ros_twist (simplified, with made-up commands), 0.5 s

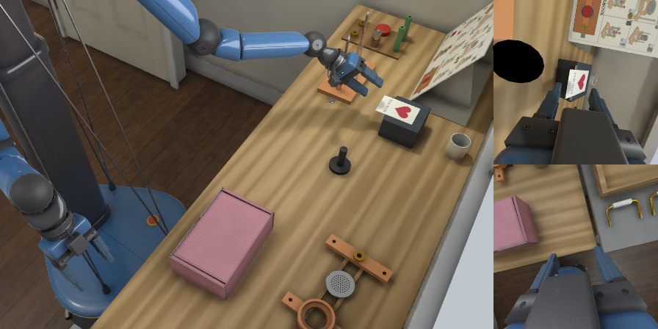R 427 -271 184, 43 0 -90, 0 -100 0, 70. L 618 650 123, 78 32 -54, 56 4 83, 55. Base. Camera 964 -464 1146, -36 50 -79, 81 59 1

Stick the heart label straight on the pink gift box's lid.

right_twist: {linear: {x: 0.000, y: 0.000, z: 0.000}, angular: {x: 0.00, y: 0.00, z: 0.00}}
right_gripper: {position: 0.070}
left_twist: {linear: {x: 0.055, y: 0.002, z: -0.051}, angular: {x: 0.01, y: -0.01, z: 0.02}}
left_gripper: {position: 0.055}
cmd_vel: {linear: {x: 0.000, y: 0.000}, angular: {z: 0.000}}
